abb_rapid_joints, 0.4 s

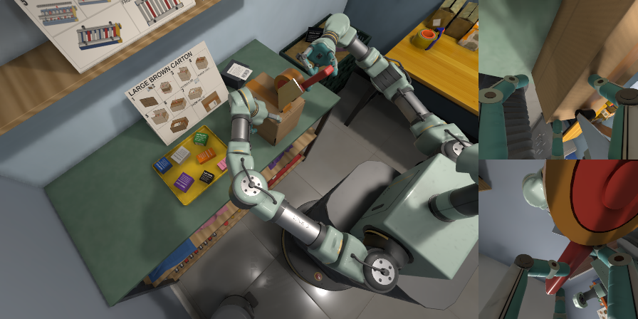R joints 81 33 -48 71 -58 96 -22, 525 -81 1229, -27 96 -1, -87 -25 -42, 81, tips 0 10 123, 37 35 147, -71 46 146. L joints 103 20 -98 67 -81 84 -11, 605 19 1007, 0 -49 -87, 87 -43 23, 105, tips 0 60 147, 52 -30 146, -52 -32 147. Torso joints 306. Base. Camera 266 422 1782, 32 -24 -91, -68 -73 -5
T_ROB_R: MoveAbsJ [81.0,33.3,-48.1,70.6,-58.3,95.8,-21.8], vmax, fine, tool0;
T_ROB_R: g_MoveTo 81.3;
T_ROB_R: Set_thumb [0.0,9.8,123.3];
T_ROB_R: Set_index [37.4,34.7,147.2];
T_ROB_R: Set_middle [-71.5,46.3,145.6];
T_ROB_L: MoveAbsJ [102.7,19.9,-98.3,66.5,-80.6,83.8,-10.9], vmax, fine, tool0;
T_ROB_L: g_MoveTo 104.8;
T_ROB_L: Set_thumb [0.0,60.1,146.6];
T_ROB_L: Set_index [51.9,-29.8,146.4];
T_ROB_L: Set_middle [-52.3,-31.8,146.6];
Set_torso [306.3];
Set_base [0.0,0.0,0.0];

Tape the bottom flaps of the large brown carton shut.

T_ROB_R: MoveAbsJ [80.7,33.2,-48.1,70.4,-58.0,95.8,-21.3], vmax, fine, tool0;
T_ROB_R: g_MoveTo 66.0;
T_ROB_R: Set_thumb [0.0,24.6,104.7];
T_ROB_R: Set_index [30.6,9.5,145.6];
T_ROB_R: Set_middle [-70.3,27.7,148.9];
T_ROB_L: MoveAbsJ [101.9,16.5,-99.2,58.9,-80.8,86.1,-16.3], vmax, fine, tool0;
T_ROB_L: g_MoveTo 105.3;
T_ROB_L: Set_thumb [0.0,59.6,146.6];
T_ROB_L: Set_index [51.7,-29.6,146.4];
T_ROB_L: Set_middle [-47.2,-38.1,147.1];
Set_base [-14.8,-0.5,0.0];
